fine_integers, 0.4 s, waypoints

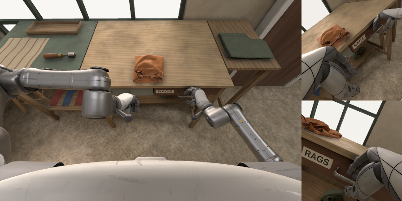R 532 -217 742, 45 28 -85, 88 1 48, 25, tips 15 29 134, 25 72 136, 6 70 135, -12 73 132. L 368 80 858, -13 -10 -99, -94 32 9, 26, tips 15 -29 134, 25 -72 135, 6 -72 135, -11 -72 131. Base. Head 0 59. Camera 121 0 1388, 51 0 -86, 0 -100 0
53199,-21651,74155,19462,21247,8040,2535,1503,2916,13428,2505,7166,13576,642,6977,13451,-1168,7269,13160,36849,7992,85751,17380,-24097,104,2620,1505,-2927,13418,2464,-7168,13507,639,-7166,13473,-1134,-7234,13109,0,0,0,12,10283

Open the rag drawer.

53203,-21672,73491,19463,21401,7981,2827,1485,2834,13443,2506,7162,13578,644,7587,13558,-1166,7269,13157,36872,7987,85740,17375,-24093,108,2627,1523,-2934,13420,2467,-7166,13510,636,-7249,13504,-1131,-7256,13095,-7,-1,-1,12,10277
